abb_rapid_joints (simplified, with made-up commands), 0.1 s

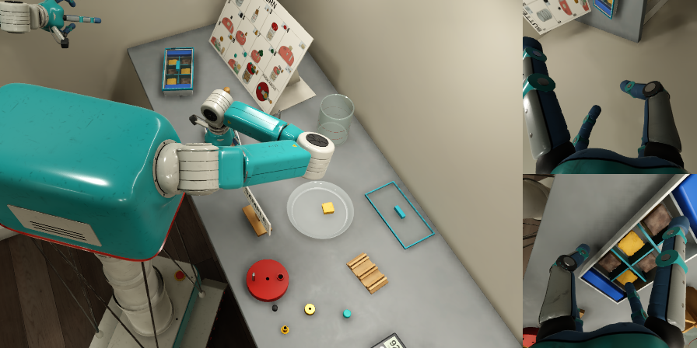R joints 43 54 -60 127 -117 91 -44, 321 -219 52, 0 2 -100, 49 -87 -1, 76, tips 0 -46 129, 91 0 113, 0 43 129, -89 0 115. L joints 91 85 -83 137 -133 60 -92, 489 259 330, 81 -12 -57, -58 -2 -82, 43, tips 0 28 123, 96 0 108, 0 -28 123, -93 0 111. Torso joints 554. Base. Camera -517 -553 1272, 54 14 -83, 25 -97 1
T_ROB_R: MoveAbsJ [42.6,54.1,-60.0,127.1,-117.1,91.1,-43.8], v10, fine, tool0;
T_ROB_R: g_MoveTo 75.8;
T_ROB_R: Set_thumb [0.0,-45.7,128.8];
T_ROB_R: Set_index [90.8,0.0,113.3];
T_ROB_R: Set_middle [0.0,43.4,128.6];
T_ROB_R: Set_ring [-89.0,0.0,114.6];
T_ROB_L: MoveAbsJ [91.1,85.0,-82.6,136.6,-133.3,59.7,-92.3], v10, fine, tool0;
T_ROB_L: g_MoveTo 43.4;
T_ROB_L: Set_thumb [0.0,28.4,123.1];
T_ROB_L: Set_index [96.3,0.0,108.4];
T_ROB_L: Set_middle [0.0,-28.4,123.2];
T_ROB_L: Set_ring [-93.1,0.0,111.3];
Set_torso [554.5];
Set_base [0.0,0.0,0.0];

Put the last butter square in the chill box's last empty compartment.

T_ROB_R: g_MoveTo 126.1;
T_ROB_R: Set_thumb [0.0,-70.7,123.8];
T_ROB_R: Set_index [94.3,0.0,110.2];
T_ROB_R: Set_middle [0.0,72.4,122.6];
T_ROB_R: Set_ring [-93.8,0.0,110.5];
T_ROB_L: MoveAbsJ [91.1,85.0,-82.5,136.6,-133.2,59.7,-92.3], v10, fine, tool0;
T_ROB_L: Set_thumb [0.0,28.3,123.1];
T_ROB_L: Set_index [96.5,0.0,108.2];
T_ROB_L: Set_middle [0.0,-28.7,123.6];
T_ROB_L: Set_ring [-96.3,0.0,108.1];
